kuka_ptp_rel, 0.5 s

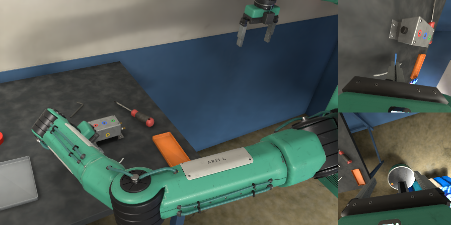R joints 113 11 -91 83 112 -96 73, 565 40 1169, 0 0 -100, 0 -100 0, 110. L joints 34 82 -43 71 125 -84 -13, 498 620 894, 11 -62 -78, 7 -78 63, 2. Torso joints 618. Camera -231 819 1649, 68 -41 -61, -44 -89 10

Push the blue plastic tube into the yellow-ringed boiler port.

R: PTP_REL {A1 0.03, A2 0.00, A3 0.01, A4 0.06, A5 0.01, A6 0.00, A7 0.06}
L: PTP_REL {A1 3.48, A2 -5.05, A3 1.23, A4 -6.90, A5 -2.58, A6 -7.67, A7 -9.59}
L: GRIP(0.1)
